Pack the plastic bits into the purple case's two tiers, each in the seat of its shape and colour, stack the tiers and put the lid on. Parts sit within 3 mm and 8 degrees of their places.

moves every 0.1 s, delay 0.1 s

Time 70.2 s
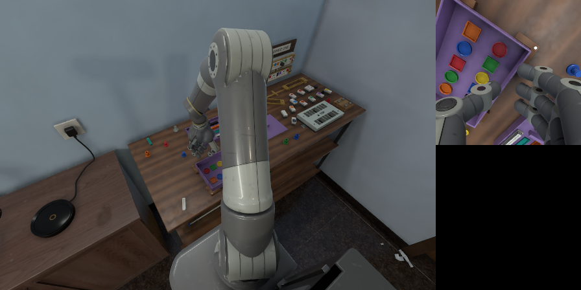C550 R481686392506600498409507541021t500477676i530521678m500521678r470521678e508541336

R481500452500486502500
R480500451499486502500
R481501451499486501500
R481502452500486501500
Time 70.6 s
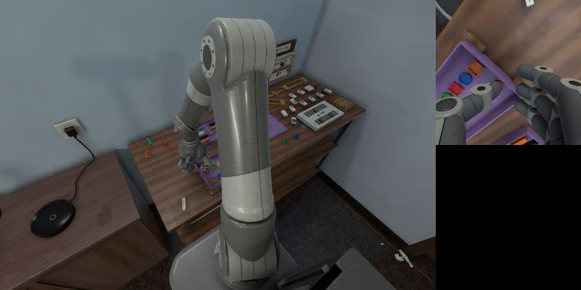C550 R473686371504600500402504521021t500477676i530521678m500521678r470521678e505535326

R481503452500486502500
R481506453499486502500
R484510458499487502500
R486514466499489502500
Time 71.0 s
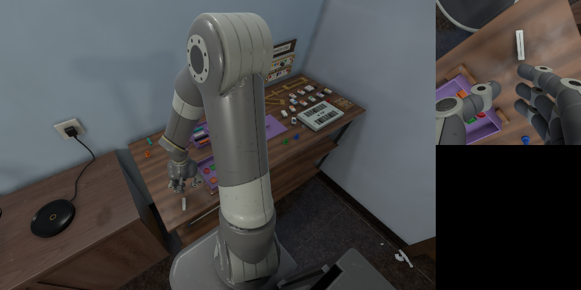C550 R464688351502600501400502499021t500477676i530521678m500521678r470521678e500533320

R491516478499492501500
R495515488499494501500
R498510495
hold
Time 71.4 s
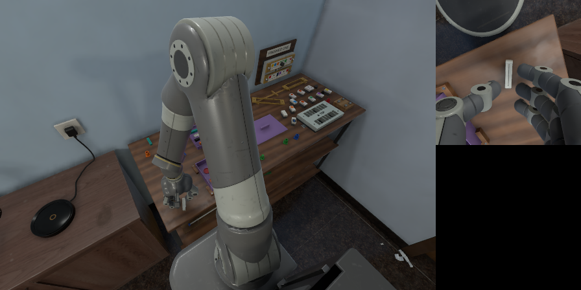C550 R461695342500600500401500488021t500477676i530521678m500521678r470521678e495535323

R500500500500500500500
R500499500
R500501500
R501511500
